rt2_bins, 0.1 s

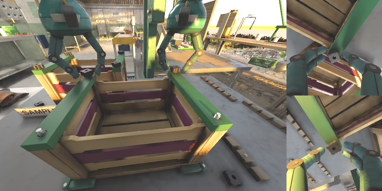R 509 -33 193, 0 1 -100, 16 99 1, 40, tips 0 -30 145, 12 29 146, -12 26 146. L 423 222 192, 0 0 -100, -69 72 -1, 40, tips 0 29 145, 12 -25 146, -12 -29 146. Base. Head 10 36. Camera 194 16 297, 79 14 -59, 18 -98 0

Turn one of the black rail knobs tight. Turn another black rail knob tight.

0 128 130 128 128 128 164 174 128 128 128 128 128 128 128 128 128 129 127 128 128 128 162 174 128 128 128 128 128 128 128 128 128 128 128 128 128 128
